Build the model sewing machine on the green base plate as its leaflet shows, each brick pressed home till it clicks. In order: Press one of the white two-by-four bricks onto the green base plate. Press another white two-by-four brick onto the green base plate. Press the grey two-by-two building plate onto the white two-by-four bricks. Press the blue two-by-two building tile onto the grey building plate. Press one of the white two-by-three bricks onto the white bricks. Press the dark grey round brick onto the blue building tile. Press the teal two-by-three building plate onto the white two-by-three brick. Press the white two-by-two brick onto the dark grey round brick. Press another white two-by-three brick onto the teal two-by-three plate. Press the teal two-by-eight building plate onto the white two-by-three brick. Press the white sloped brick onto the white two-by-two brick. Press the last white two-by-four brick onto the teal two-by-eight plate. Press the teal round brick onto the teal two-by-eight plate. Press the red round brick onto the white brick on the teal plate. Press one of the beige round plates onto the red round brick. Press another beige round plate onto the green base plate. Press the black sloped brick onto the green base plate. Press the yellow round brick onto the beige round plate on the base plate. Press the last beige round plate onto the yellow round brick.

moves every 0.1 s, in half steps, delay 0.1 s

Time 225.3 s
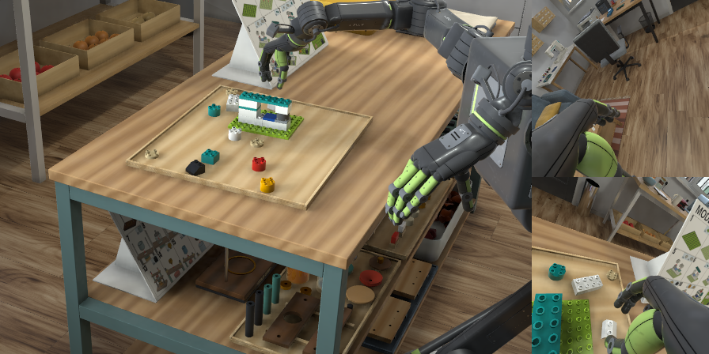C529 R511704751495600496440500580040t514520624i523575625m506574625r490540566l479539559e603656750 L565654516500600500598500520096t515512623i521394624m504394625r487393622l472396602e651636488

R507520519505466496500e524518501
R507524517505470496500e522516500
R506530510503478497500
R502528506502486499500
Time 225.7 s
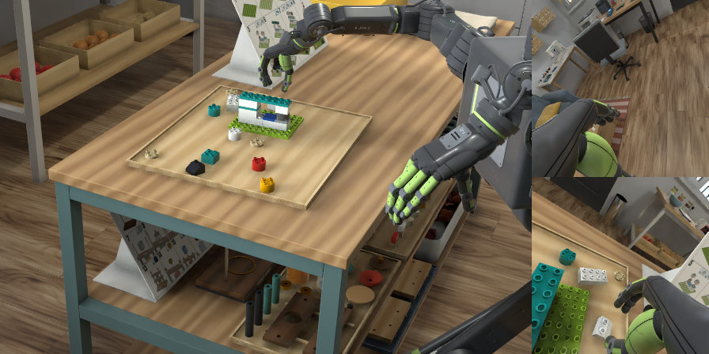C529 R513709756500600499421500561041t514519624i523575625m506575625r490540566l479539559e609660751 L565654516500600500598500520096t515512623i521394624m504394625r487393622l472396602e651636488

R501520502
hold
R499498498
hold
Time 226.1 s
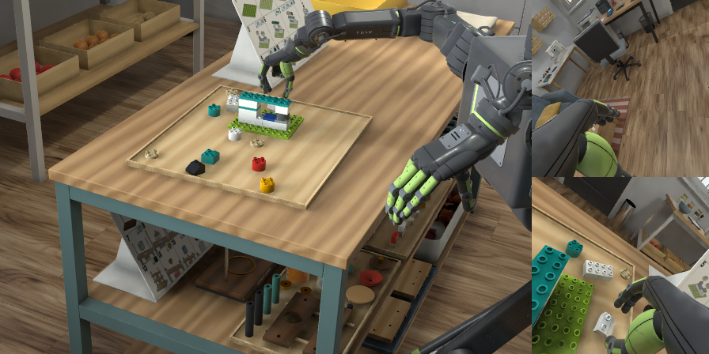C529 R513713756500600500418500558041t514519624i523575625m506575625r490540566l479539559e609660751 L565654516500600500598500520096t515512623i521394624m504394625r487393622l472396602e651636488

hold
hold
hold
R499498496
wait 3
R497506499
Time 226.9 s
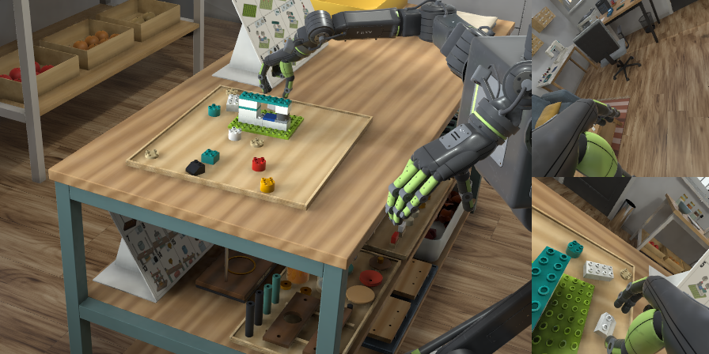C529 R513713756500600500418500558041t514519624i523575625m506575625r490540566l479539559e609660751 L565654516500600500598500520096t515512623i521394624m504394625r487393622l472396602e651636488

R497514497
R499522496
R499528498
R500526500
